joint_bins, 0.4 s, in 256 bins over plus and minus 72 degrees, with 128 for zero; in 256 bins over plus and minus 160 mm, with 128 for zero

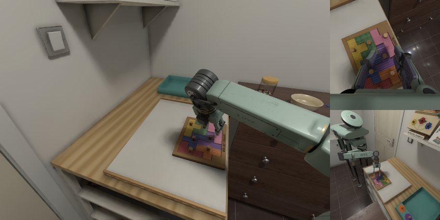R joints 73 108 -74 119 -98 93 87, 715 -151 902, 40 -34 -85, -65 -76 0, 46. Torso joints 531. Base. Camera 245 6 1280, 83 5 -55, 6 -100 0

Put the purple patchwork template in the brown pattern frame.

142 124 152 139 144 126 95 210 128 128 128 128
